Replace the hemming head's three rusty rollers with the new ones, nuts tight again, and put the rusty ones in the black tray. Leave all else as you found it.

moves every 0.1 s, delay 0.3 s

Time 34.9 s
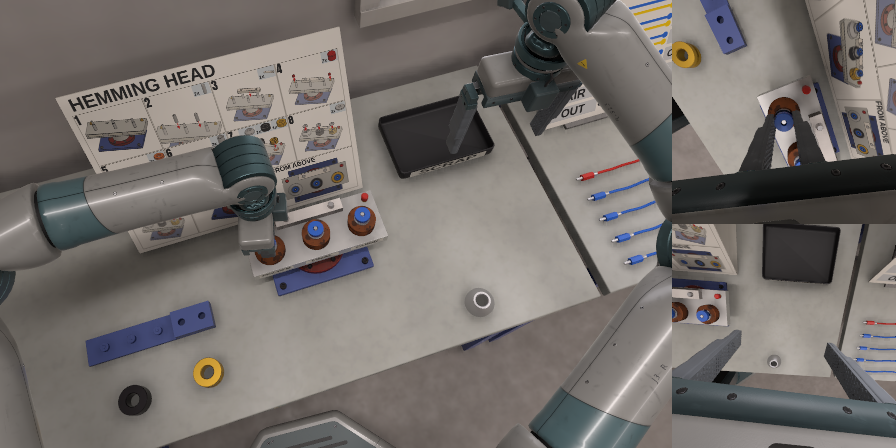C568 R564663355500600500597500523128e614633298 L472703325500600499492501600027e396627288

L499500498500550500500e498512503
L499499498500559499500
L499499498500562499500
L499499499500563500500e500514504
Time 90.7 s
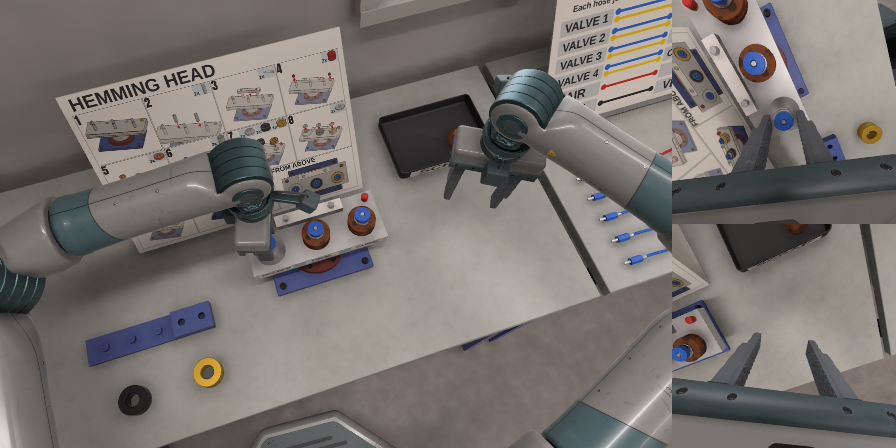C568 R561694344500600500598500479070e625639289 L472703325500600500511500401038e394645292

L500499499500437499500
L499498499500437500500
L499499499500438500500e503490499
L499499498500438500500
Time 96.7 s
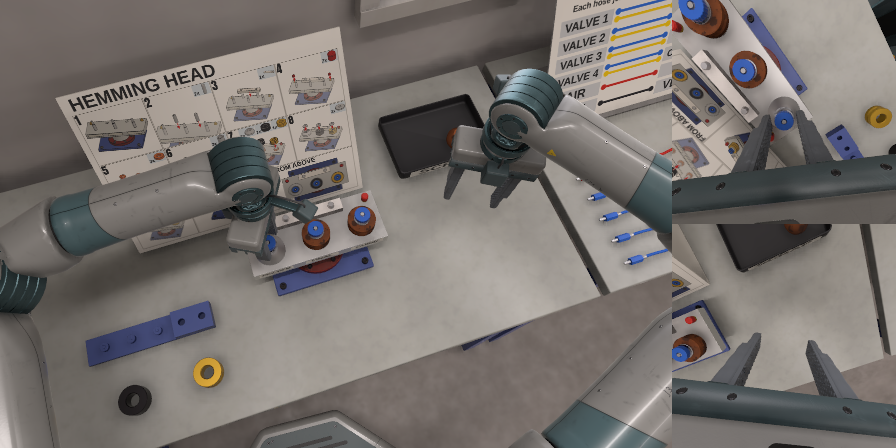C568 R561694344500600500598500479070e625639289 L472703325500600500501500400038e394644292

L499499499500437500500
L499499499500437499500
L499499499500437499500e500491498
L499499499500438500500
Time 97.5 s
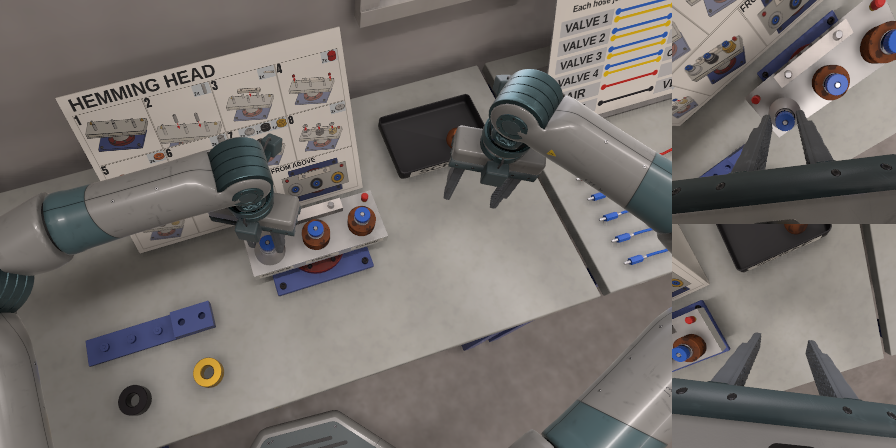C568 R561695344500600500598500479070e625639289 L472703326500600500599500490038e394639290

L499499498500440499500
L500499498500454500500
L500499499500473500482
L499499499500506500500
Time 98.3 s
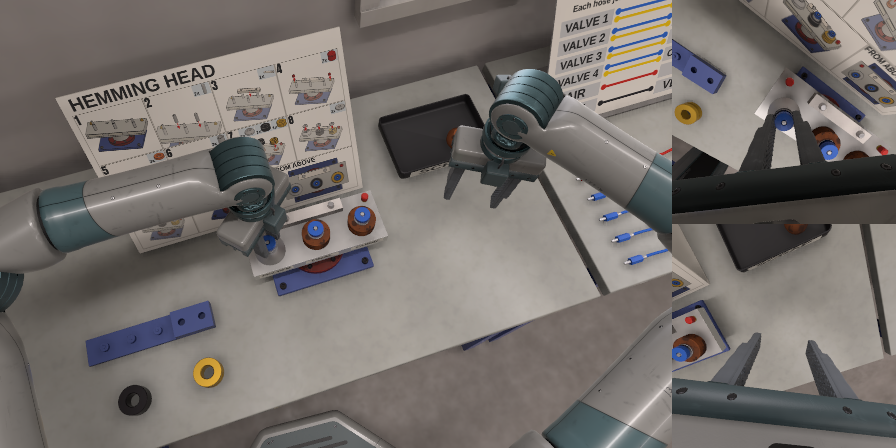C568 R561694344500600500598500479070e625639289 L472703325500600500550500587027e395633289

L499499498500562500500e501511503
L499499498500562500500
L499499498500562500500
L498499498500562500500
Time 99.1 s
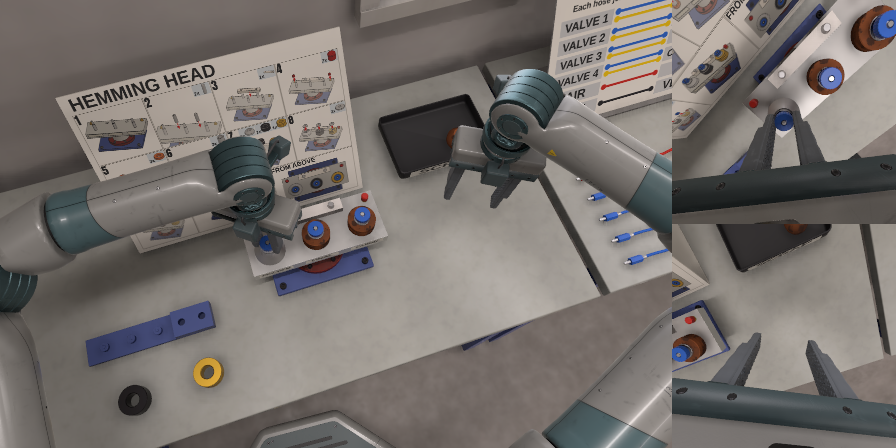C568 R561695344500600500598500479070e625639289 L472703326500600500591500459027e394641291

L498499498500562500500e502507502
L498499499500562501500
L498499499501562501500
L498499499501561500500
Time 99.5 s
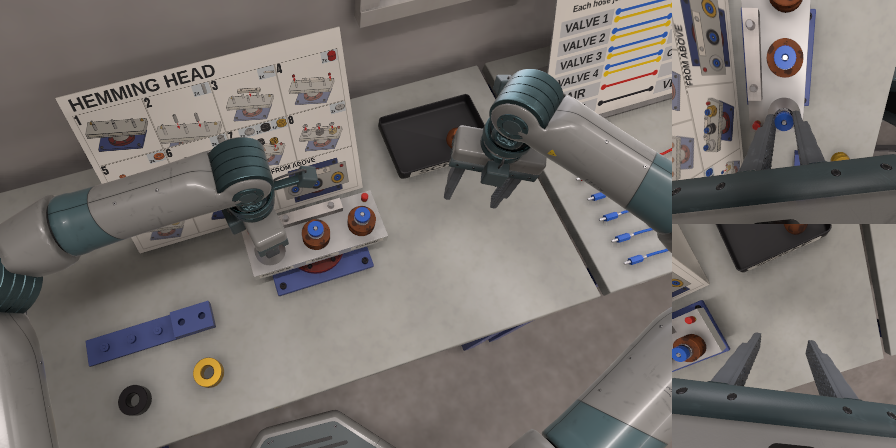C568 R561695344500600500598500479070e625639289 L472703325501600500537500407027e394644291

L498499499501561500500
L498499499501562500500e503506502
L498499499501560500500
L498499499501548500500
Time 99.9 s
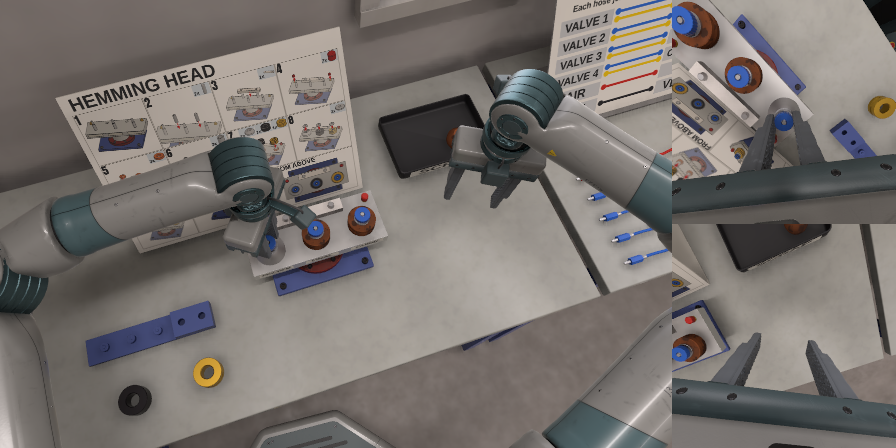C568 R561694344500600500598500479070e625639289 L472703325500600500462500407027e394646292

L498499499501534500500
L498499499501525500500
L498499499500522500500
L498499499500521500500
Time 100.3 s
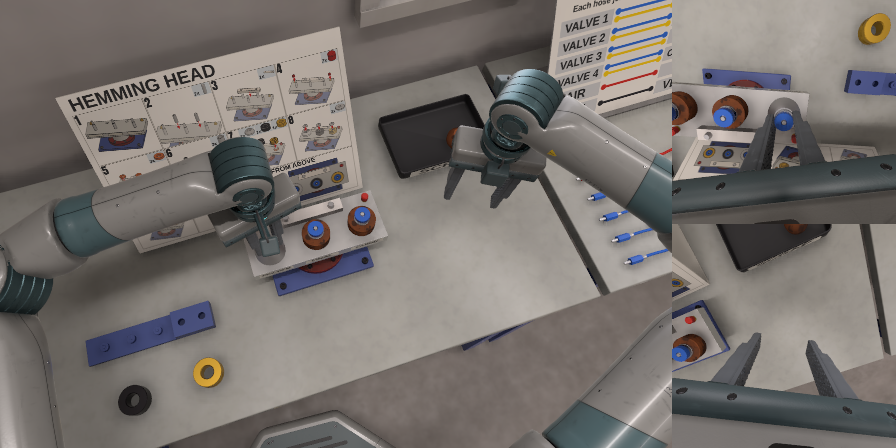C568 R561695344500600500598500479070e625639289 L472703325500600500408500460027e394649292

L498499499500520500500
L498499499500517500500
L498499499501512500500
L499499499500498500500
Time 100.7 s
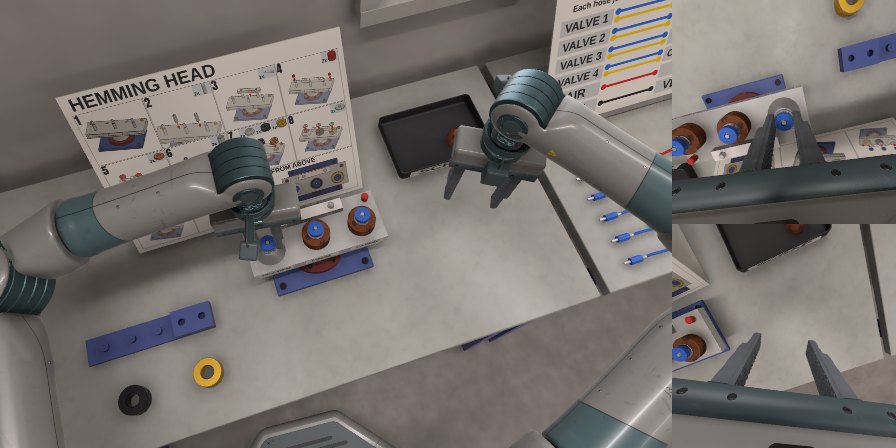C568 R561694344500600500598500479070e625639289 L472703325500600500401500486027e395650292

hold
hold
hold
hold
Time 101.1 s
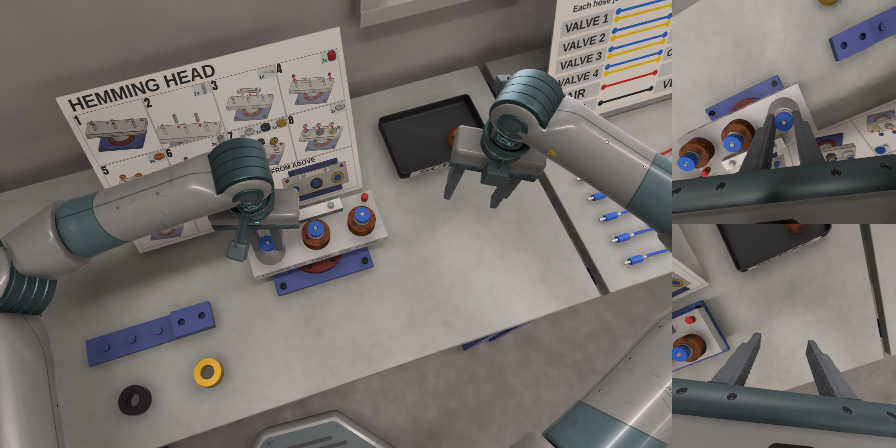C568 R561694344500600500598500479070e625639289 L472703325500600500400500497027e394650292

L499499499500499500514
L499499499500499500511
hold
hold
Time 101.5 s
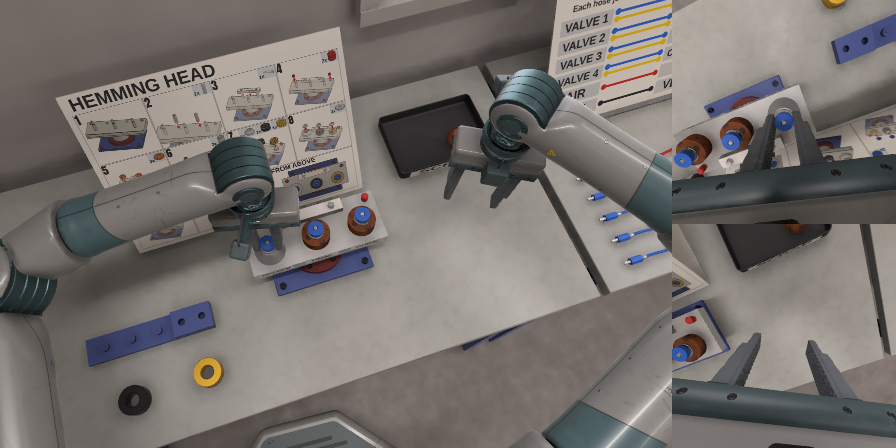C568 R561694344500600500598500479070e625639289 L472703325500600500400500493038e395650293

L500498498
L499492498
L499486499501500500500
L501479500501502500500
L505478500501505500504e508480500
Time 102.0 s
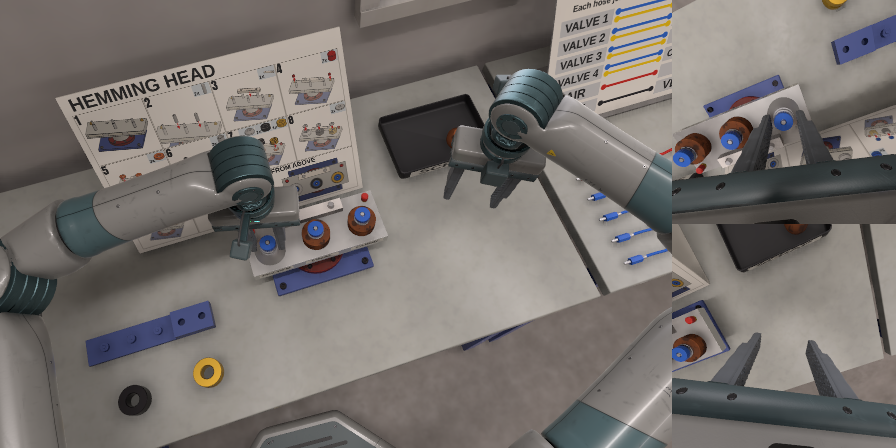C568 R561694344500600500598500479070e625639289 L472703325500600500400500492037e395650293

L514482503500510500500e518481503
L522488506500514500500
L530496509500517500500
L534501511500518500500
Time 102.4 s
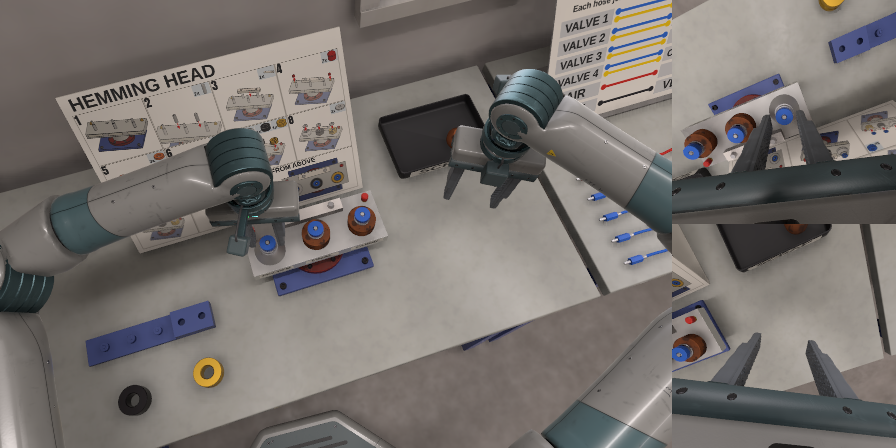C568 R561694344500600500598500479070e625639289 L473697326500600500400500494041e396646292

L534505511500518500500
L531506510501517500500
L524505507501513500500
L516504504501509500500
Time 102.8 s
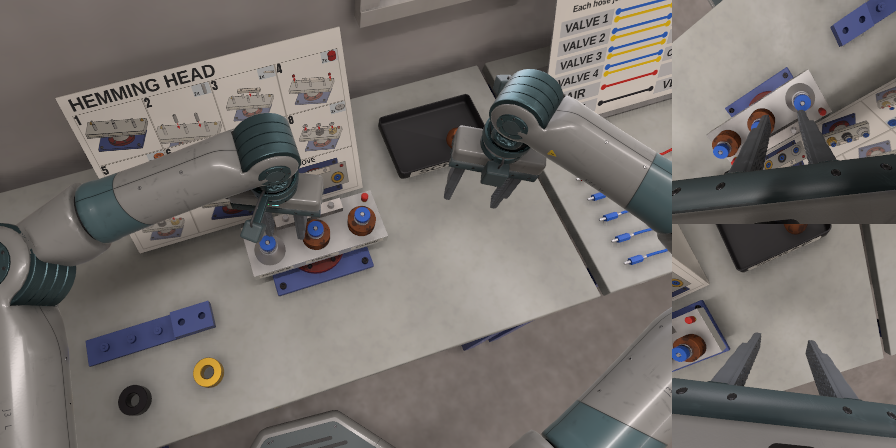C568 R561695344500600500598500479070e625639289 L482695329500600500401500514041e406643295

L508502502
hold
hold
hold
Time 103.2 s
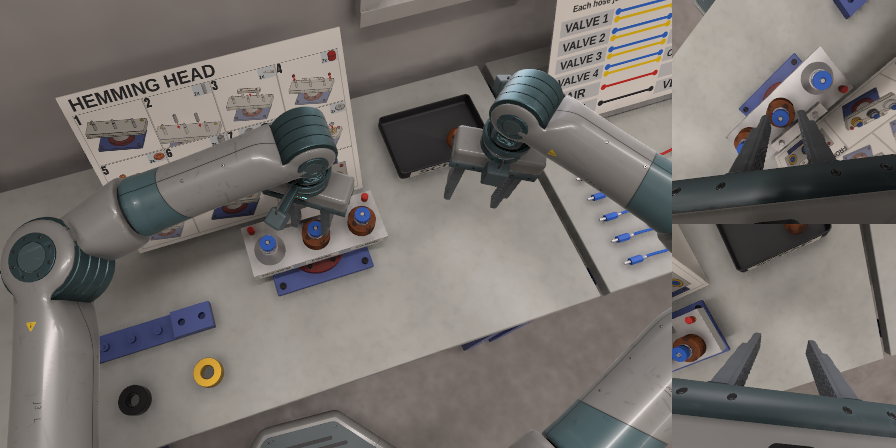C568 R561695344500600500598500479070e625639289 L492697332499600500405500531041e416645297

L499504498500501499500
L500510497
L500514497
L500514497500502500500
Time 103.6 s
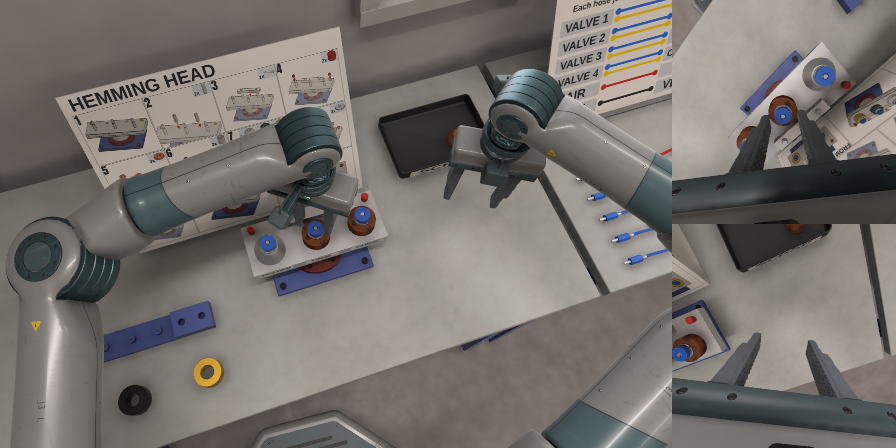C568 R561694344500600500598500479070e625639289 L493698333500600500405500532041e417645297

L499509498500514500500e501506501
L499504498500529500500e500503500
L499500499500539499500e500501500
L499499499500541499500
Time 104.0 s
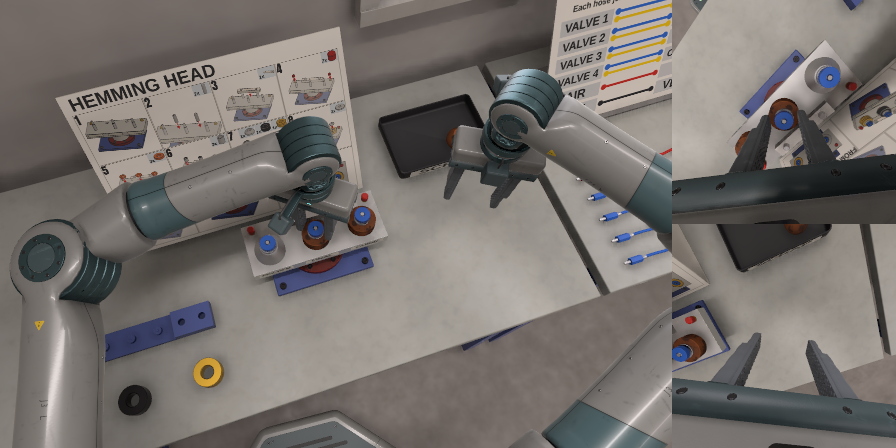C568 R561694344500600500598500479070e625639289 L493703332500600500406500535041e416648297

L499499499500533500500
L499499498501524500500
L500499498501513500500
hold
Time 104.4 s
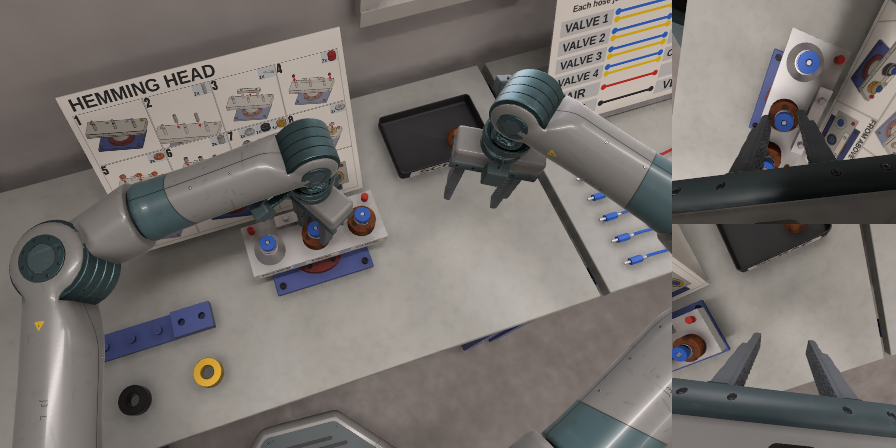C568 R561694344500600500598500479070e625640289 L493703332501600500431501572041e416648297

hold
L499499499500500500478
hold
hold
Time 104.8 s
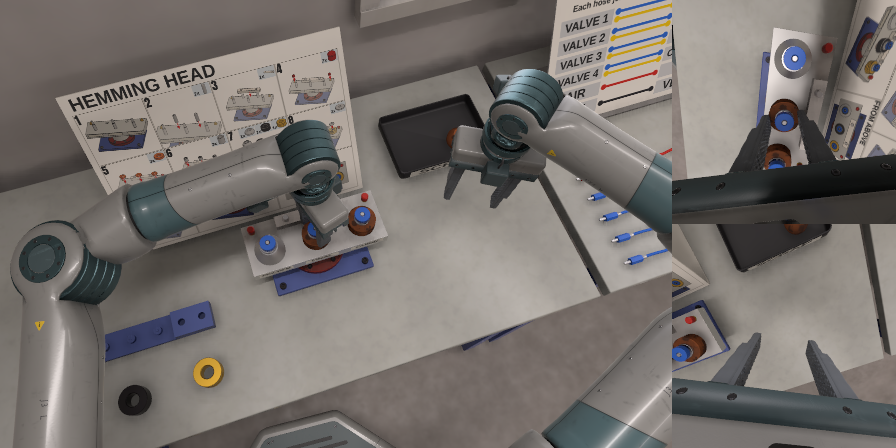C568 R561694344500600500598500479070e625640289 L493703332500600500443500582041e416649297

hold
L500499498500498500500
L500499498500489500500
L500499498500477500490
L500499498500460500500
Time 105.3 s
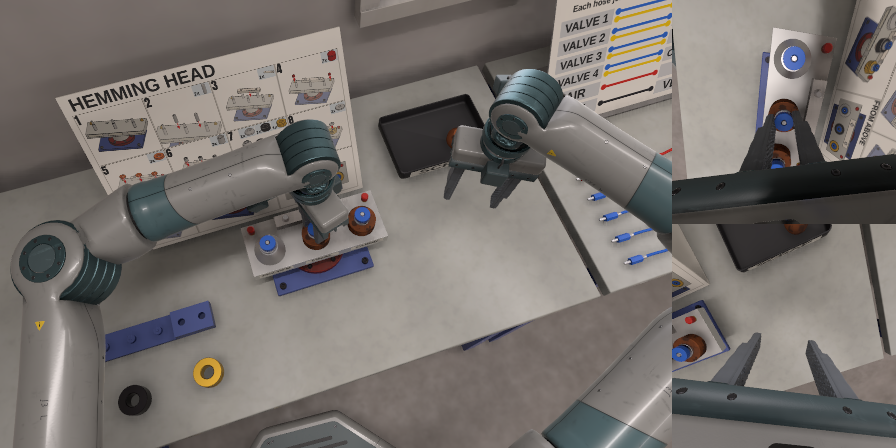C568 R561694344500600500598500479070e625640289 L493703332500600500443500582026e416649297

L499499498500447500500e502496500
L499499498500439500500
L499499498500437500500
L499499498500436499500
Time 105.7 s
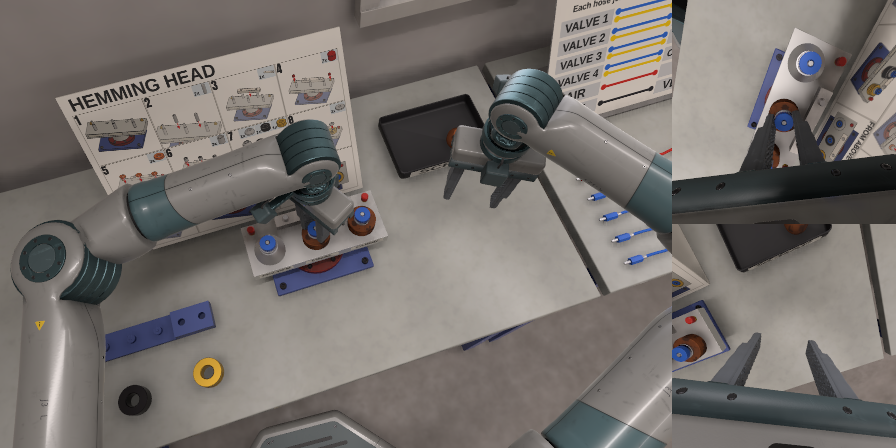C568 R561694344500600500598500479070e625640289 L493703332500600500419500559026e416649297

L499499498500436499500e501496500
L499499498500436499500
L499499498500437499500
L499499498500437499500e502495500
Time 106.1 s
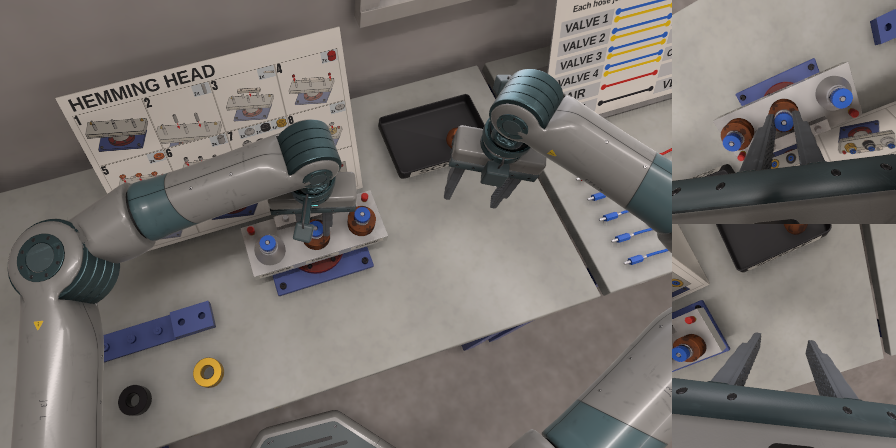C568 R561695344500600500598500479070e625639289 L493703332500600500401500486026e416648297

L499499498500436500500
L499499498500436500500
L499499498500436500500
L499499498500437499500e500494499
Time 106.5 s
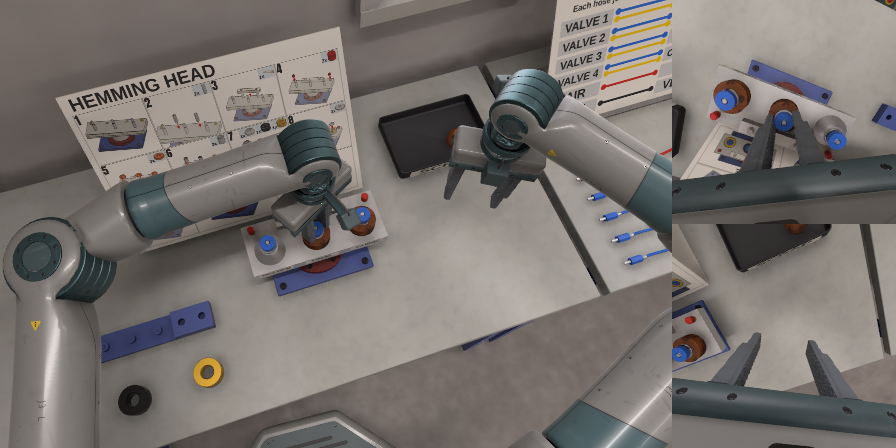C568 R561695344500600500598500479070e625639289 L493703332500600500440500420026e416645297

L499499498500436499500
L499499498500436499500
L498499498499436500500
L498499498499437500500e502493499
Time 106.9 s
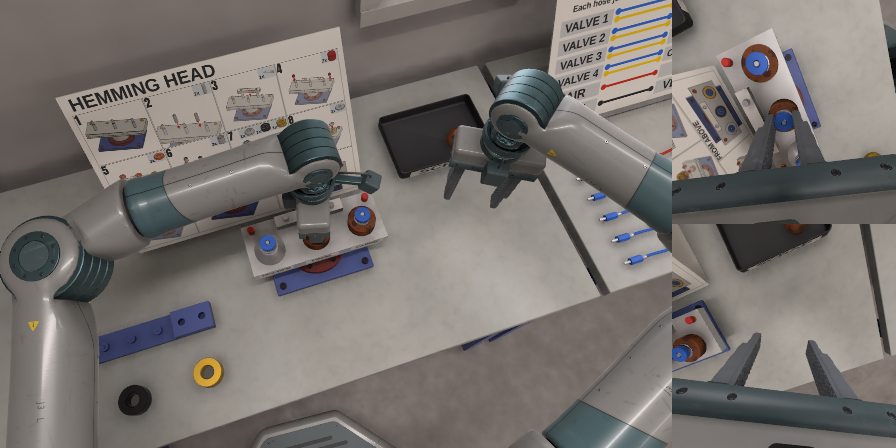C568 R561695344500600500598500479070e625639289 L493703332500600501515501401026e416643297

L499498498499437500500
L499498497499436500500
L499498497499436499500e503492499
L499498497499436499500
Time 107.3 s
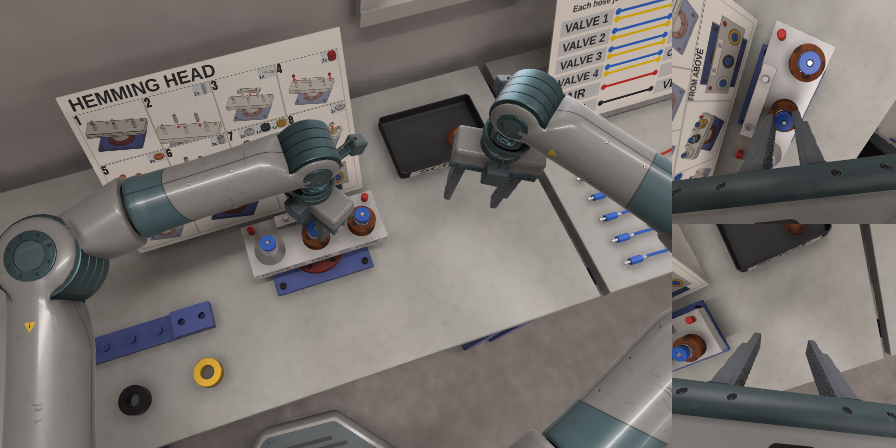C568 R561694344500600500598500479070e625639289 L493703332500600501586500449026e416640296

L499498497499437499500
L499498497500437499500e503492499
L499498497500436499500
L499498497500436499500e503489498
